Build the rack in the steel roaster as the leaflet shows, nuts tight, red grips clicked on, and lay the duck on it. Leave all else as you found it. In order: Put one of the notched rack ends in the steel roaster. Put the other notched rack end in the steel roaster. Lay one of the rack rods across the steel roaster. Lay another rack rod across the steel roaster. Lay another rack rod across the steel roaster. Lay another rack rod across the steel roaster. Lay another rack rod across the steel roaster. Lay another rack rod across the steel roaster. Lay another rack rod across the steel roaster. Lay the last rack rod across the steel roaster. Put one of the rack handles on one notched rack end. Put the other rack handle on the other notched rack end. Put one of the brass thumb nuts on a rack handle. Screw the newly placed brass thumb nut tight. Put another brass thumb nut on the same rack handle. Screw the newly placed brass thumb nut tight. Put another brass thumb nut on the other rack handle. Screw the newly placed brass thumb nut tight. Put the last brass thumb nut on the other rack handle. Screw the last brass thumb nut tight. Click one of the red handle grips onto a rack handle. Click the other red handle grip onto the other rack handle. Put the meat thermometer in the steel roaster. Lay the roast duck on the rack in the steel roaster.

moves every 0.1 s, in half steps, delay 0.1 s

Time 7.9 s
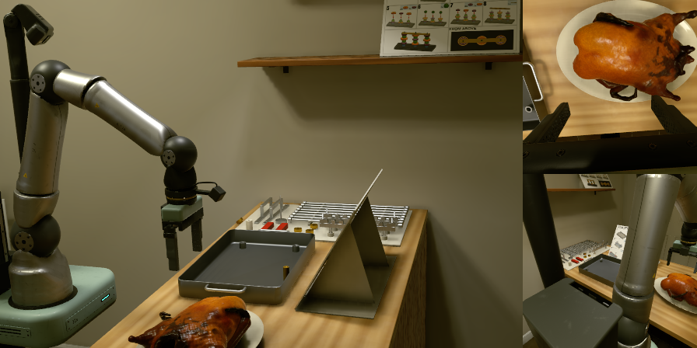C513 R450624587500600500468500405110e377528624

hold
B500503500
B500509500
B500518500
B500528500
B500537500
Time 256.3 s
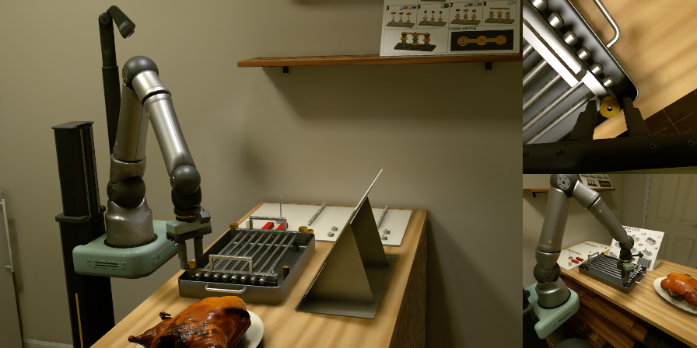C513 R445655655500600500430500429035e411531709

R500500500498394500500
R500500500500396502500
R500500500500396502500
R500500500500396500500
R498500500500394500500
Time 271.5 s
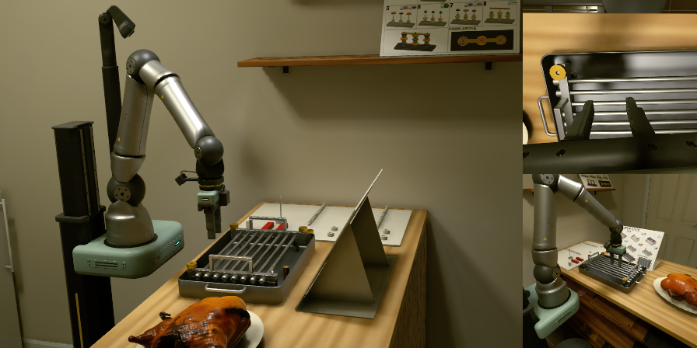C513 R461639675500600500520500598042e411528729

R564472579502474500500
R565472577500474500500
R564474579500472500500
R566478579502472500500
R566486579502472500500
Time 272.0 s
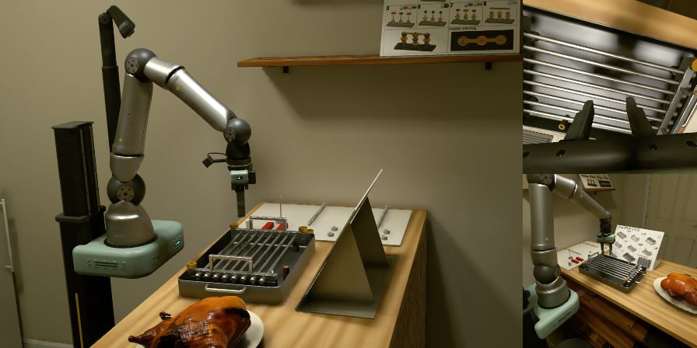C513 R479631697500600500494500600042e410527734

R566496579500472498500
R566502581500470498500
R566510579500460500500
R566518579500452500500
R565528577500444500500
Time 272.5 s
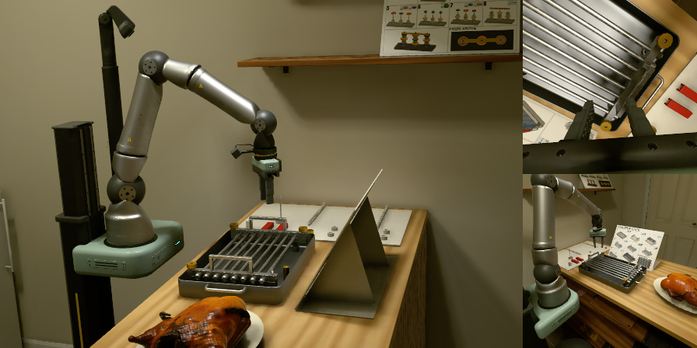C513 R498630719500600500464500593042e420530739

R563536575500436500500
R561544573502434500500
R559550572502434498500
R556556568500436498500
R553560563500438498500
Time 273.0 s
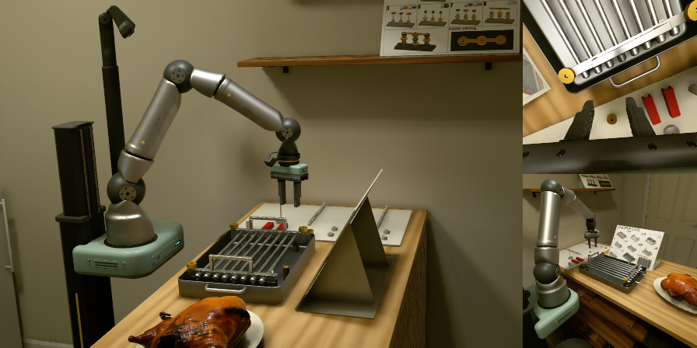C513 R515641741499600500417499556042e437538746

R551558559500442498500
R544554554500450500500
R534542542500462500500
R524528528500472498500
R512514514
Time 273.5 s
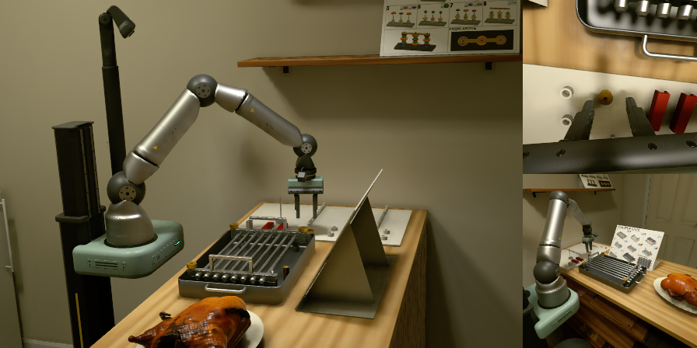C513 R527655755499600500401499512042e452550750

R503504505500496500500
hold
hold
R500518500
R498536498
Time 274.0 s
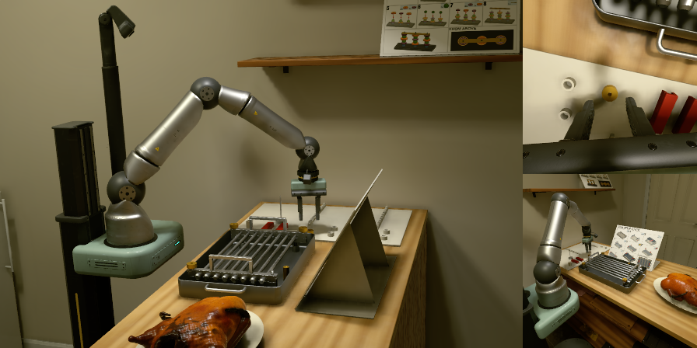C513 R530658758500600500400500502042e453551750

R498540498
R500536500
R500532500
R500528500
R500516500
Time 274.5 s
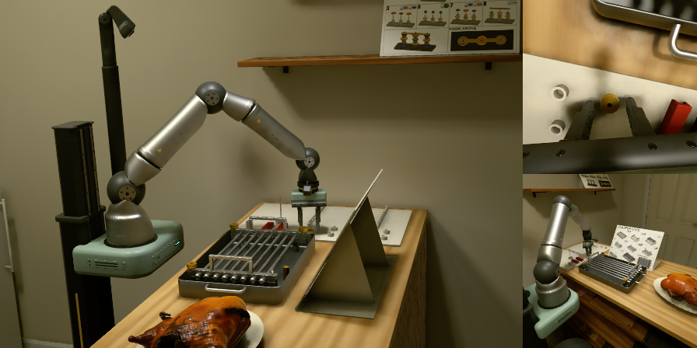C513 R529668758500600500400500502042e457555751

hold
hold
R500500500502500500460
R500500500502500500460
R500500500500500500462
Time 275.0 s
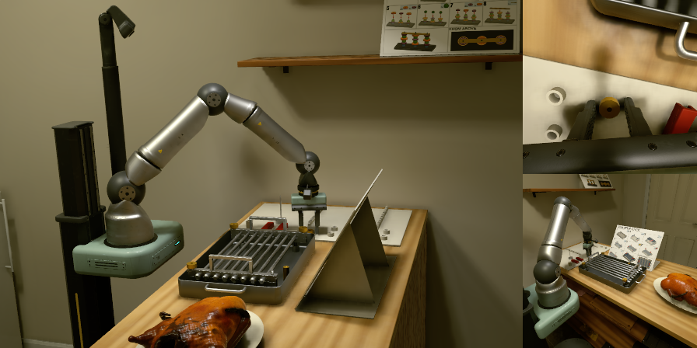C513 R529670758500600501400500502025e458556751

hold
hold
hold
R500474498
R499446494
R494426477500490500500
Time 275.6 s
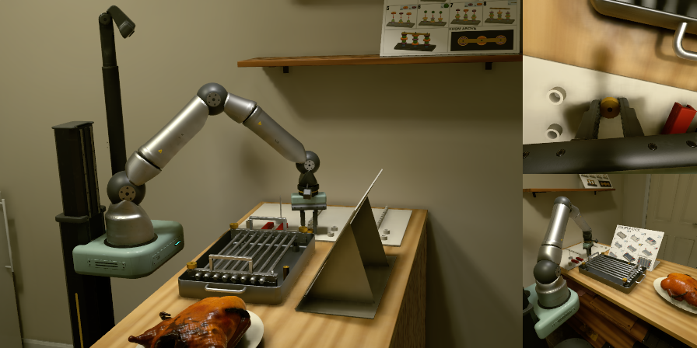C513 R530668758500600500400500502025e457555751

R487426453500476500500
R479438428500466500500
R476454411500458500500
R477462405500454500500
R475464405500454502500
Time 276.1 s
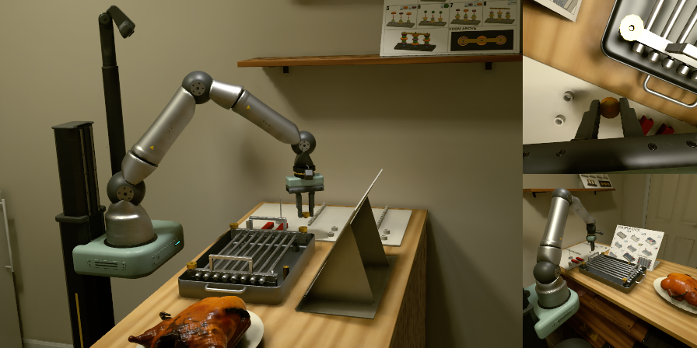C513 R525650742500600500403500477025e447545741

R472466406500456502500
R475466405500456500500
R475468403498454500500
R473474403498454500500
R473480403500456500500
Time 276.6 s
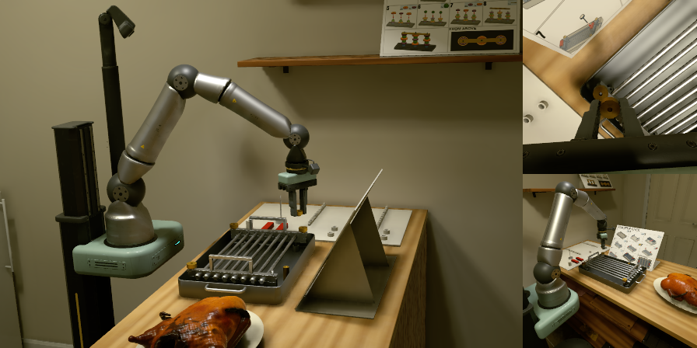C513 R518640716500600500422500438025e439539728

R473484401500456502500
R473488401500454502500
R473492401500450500500
R474496399498448500500
R474498399498448500500
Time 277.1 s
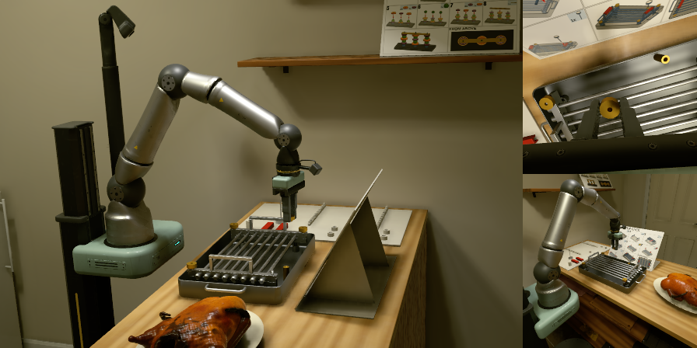C513 R511637691499600500452500412025e434539717

R473502401500448500500
R472506398500450500500
R473508401500450500500
R473510401498452500500
R474510407498456500500
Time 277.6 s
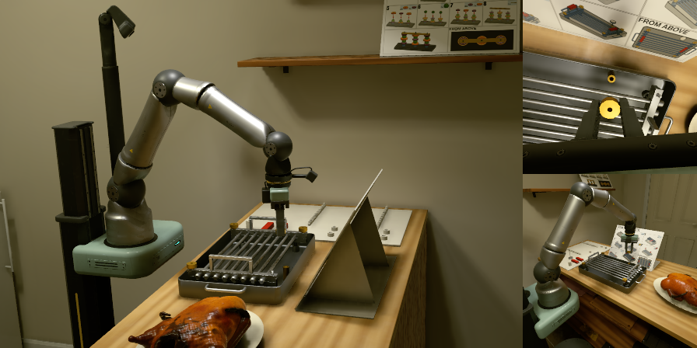C513 R503637660500600500504500400025e433542703

R477510417500458500500
R482508434500468500500
R489506456498478500500
R495502479
R499498494500498500500
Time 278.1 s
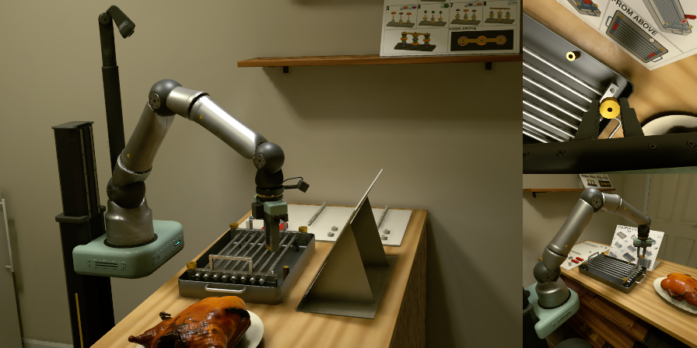C513 R498640640500600500536500407025e432547692

hold
hold
R500518502500498500500
R500534502
R502540500
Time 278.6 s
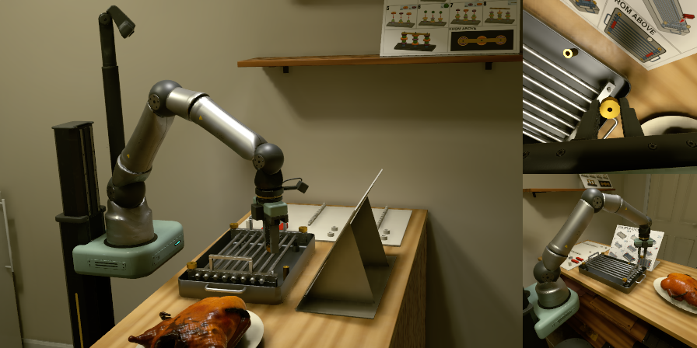C513 R497641639500600500539500408025e432548691

R500538502
R500536502
R500528500
R500516500
hold
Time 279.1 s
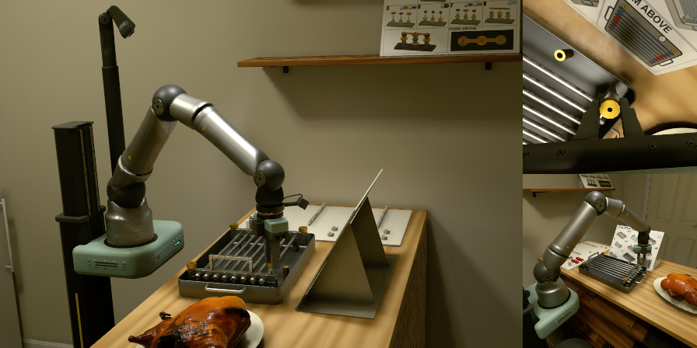C513 R497651639500600500539500408025e434551689

R500500500
hold
hold
R500504500
R500508500
R500510500
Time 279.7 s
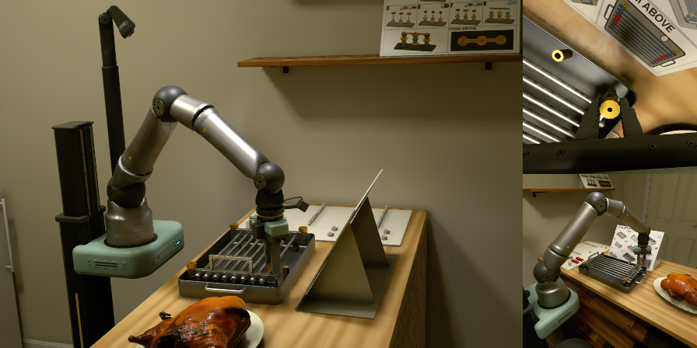C513 R497652639500600500539500408025e435551689

R500510500
R500510500
R500510500
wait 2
R500504500
R500502500500504500500
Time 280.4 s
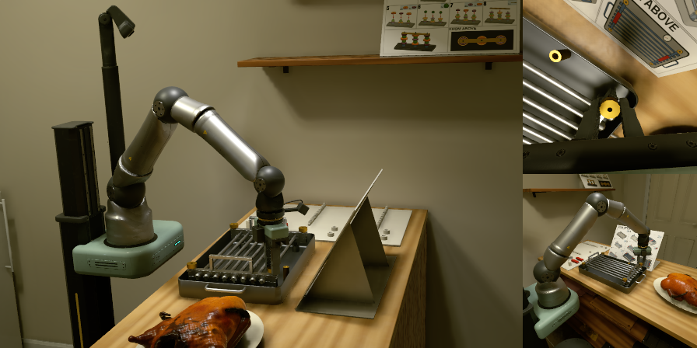C513 R497654639500600500539500408025e435552688

R500502500500524500500
R500502500500550500500
R500502500500576500500
R500502500500594500500
R500502500500602500500
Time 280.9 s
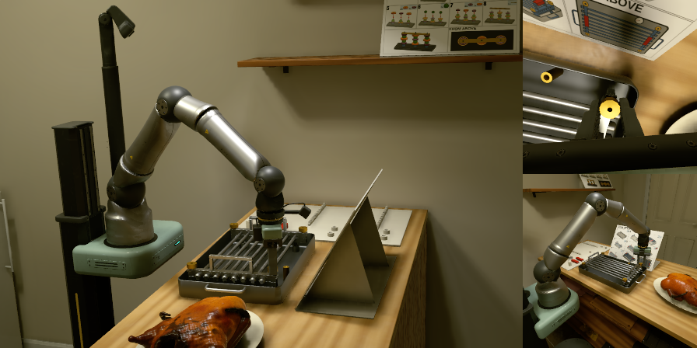C513 R497654639500600500496500400025e437551690

R500502500500604500500
R500502500500604500500
R500502500500604500500
R500502500500602500500
R500502500500602500500
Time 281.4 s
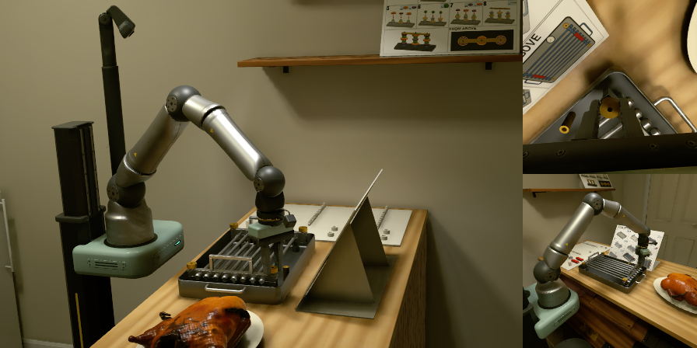C513 R497654639500600500414500449025e443552696

R500502500500604500500
R500502500500604500500
R500502500500602500500
R500502500500602500500
R500502500500604500500
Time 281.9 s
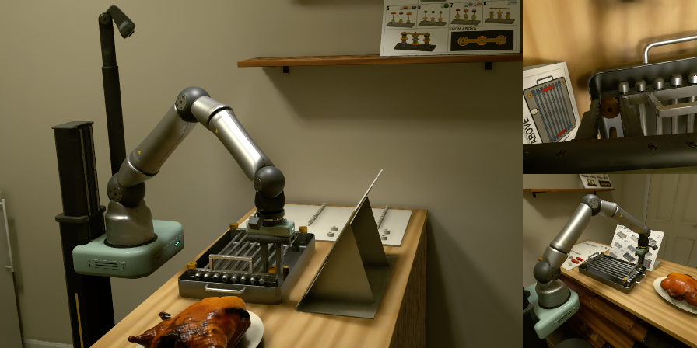C513 R497654639500600500410500545025e448553702

R500502500500604500500
R500502500500602500500
R500502500500602500500
R500502500500602500500
R500502500500600500500
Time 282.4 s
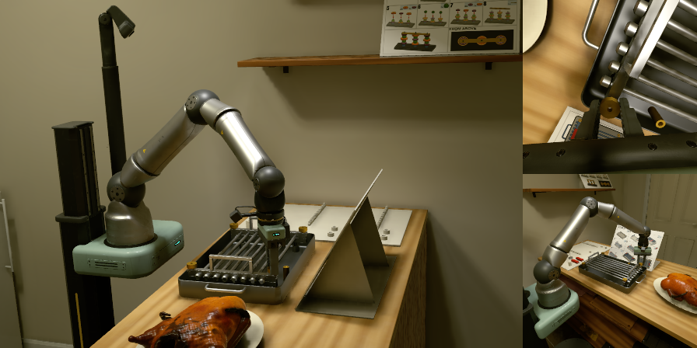C513 R497654639500600500489500599025e454556708

R500502500500584500500
R500500500500562500500
R500500500500532500500
R500500500500510500500
hold
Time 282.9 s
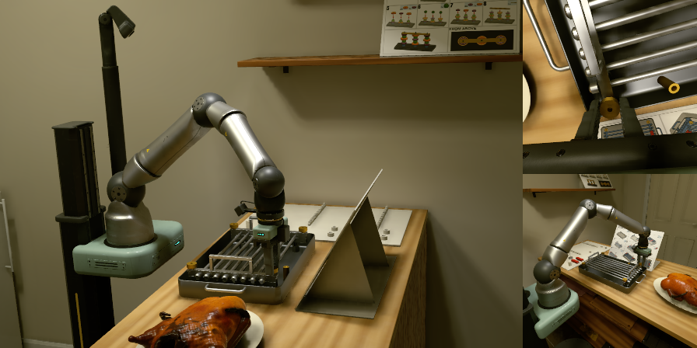C513 R497654639500600500545500589025e458559712

hold
R500502500500500500510
hold
hold
hold
R500500500500486500500
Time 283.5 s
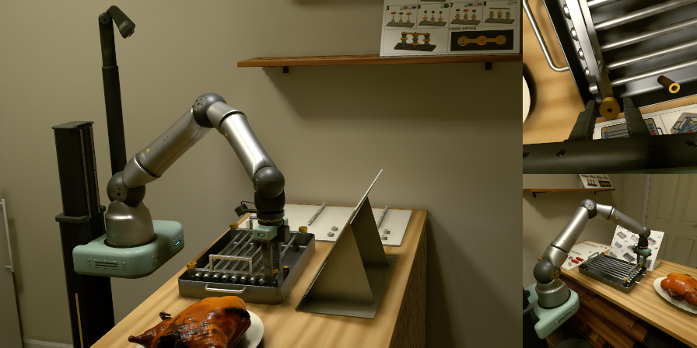C513 R497655639500600500545500589035e459559712

R500500500500462500500
R500498500500436500500
R500498500500412500500
R500500500500400500500
R500500500500396500500
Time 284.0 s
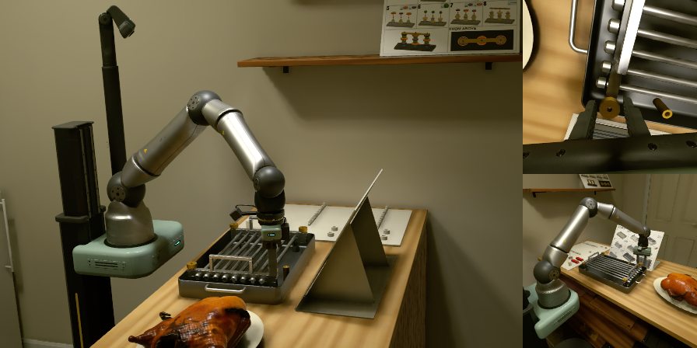C513 R497654639500600500490500600035e456557709

R500500500500394500500
R498500500500394500500
R500500500500396500500
R500500500500396500500
R500500500500394500500
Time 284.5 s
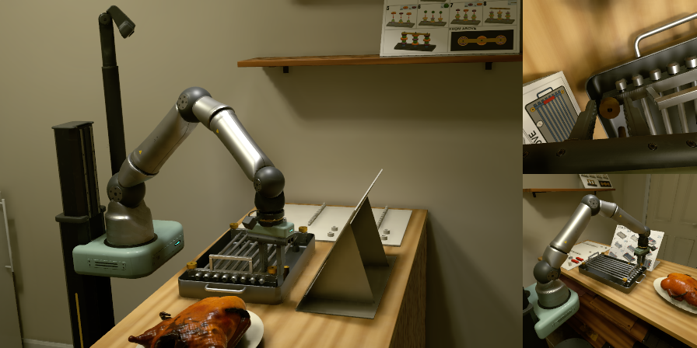C513 R497655639500600500415500553035e449554703

R500500500500394500500
R500500500500396500500
R500500500500396500500
R500500500500396500500
R500500500500394500500
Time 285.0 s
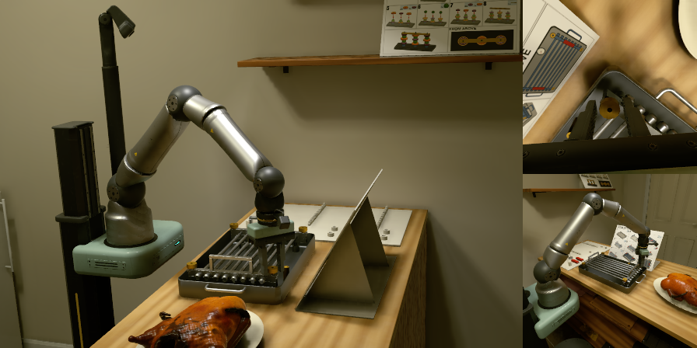C513 R497655639500600500410500456035e443552697

R500500500500394500500
R500500500500396502500
R500500500500396502500
R500500500500394500500
R500500500500394500500
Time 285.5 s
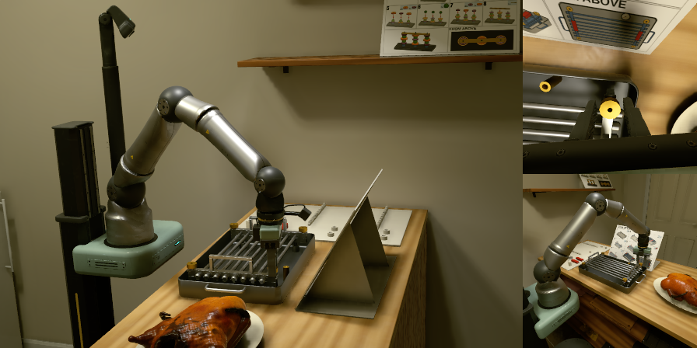C513 R497655639500600500500500400035e438552691

R500500500500396500500
R500500500500396500500
R500500500500394500500
R500500500500394500500
R500502500500396500500
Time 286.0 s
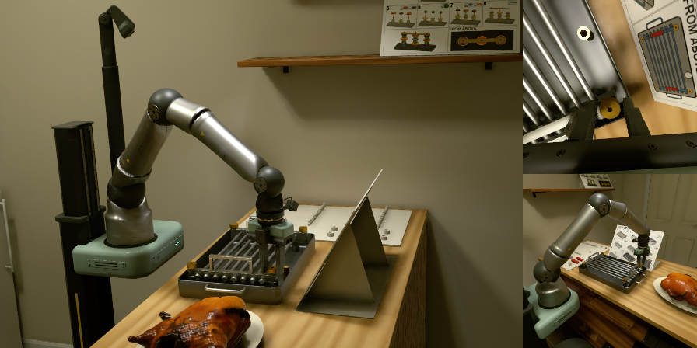C513 R497654639500600500586500448035e432552684

R500500500500396500500
R500500500500394500500
R500500500500406500500
R500500500500426500500
R500500500500452500500
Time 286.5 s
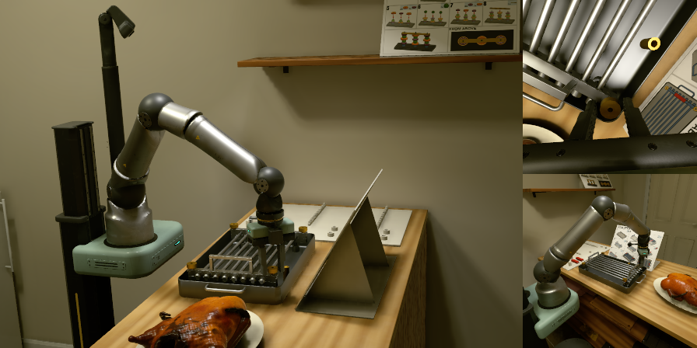C513 R497654639500600500592500539035e427554678

R500500500500480500500
hold
R500500500500500500500
R500500500500500500465
hold
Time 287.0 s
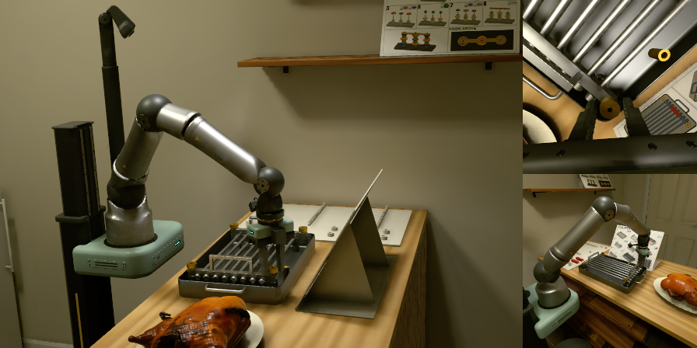C513 R497654639500600500585500553034e426555676

hold
R500502500
R500502500500514500500
R500502500500538500500
R500502500500564500500
R500502500500588500500
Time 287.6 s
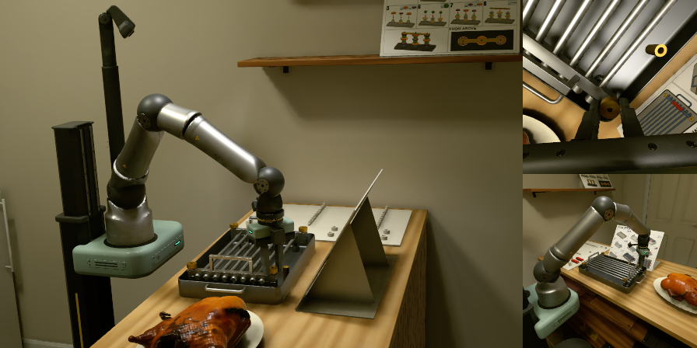C513 R497654639500600500591500541025e426555677

R500502500500602500500
R500500500500604500500
R500500500500604500500
R500500500500606500500
R500500500500606500500
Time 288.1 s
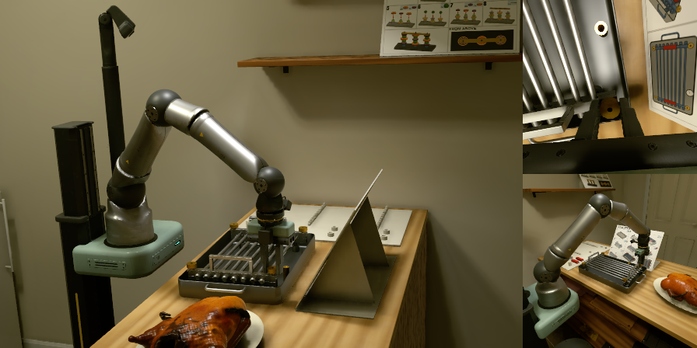C513 R497654639500600500587500451025e431553684

R500500500500606500500
R500500500500606500500
R500500500500606500500
R500500500500604500500
R500500500500604500500
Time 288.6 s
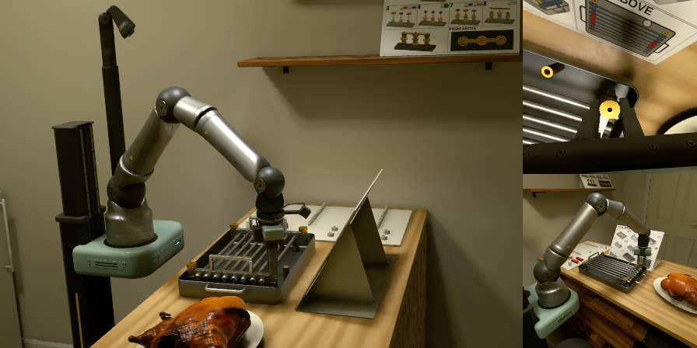C513 R497655639500600500503500400025e437552690

R500500500500606500500
R500500500498606500500
R500500500498604500500
R500500500500604500500
R500500500500606498500
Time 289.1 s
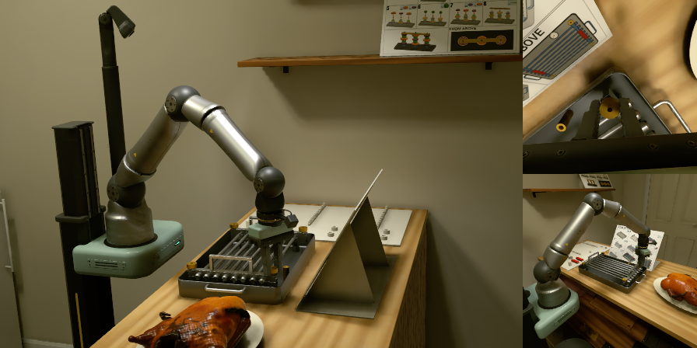C513 R497655639499600500417499444025e443552696

R500500500500606500500
R500500500500604500500
R500500500500606500500
R500500500500606500500
R500500500500604500500
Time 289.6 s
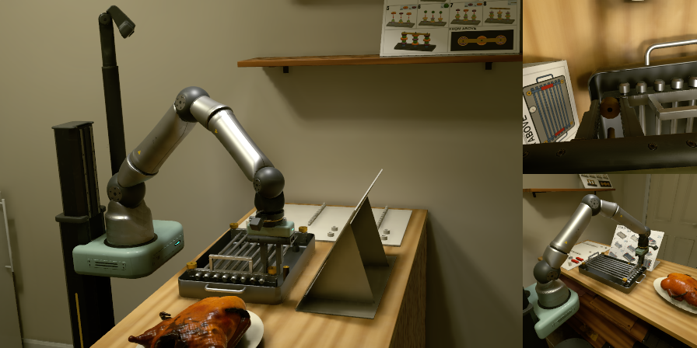C513 R497655639500600500409500542025e449554702

R500500500500604500500
R500500500500606500500
R500500500500606500500
R500500500500606500500
R500500500500594500500
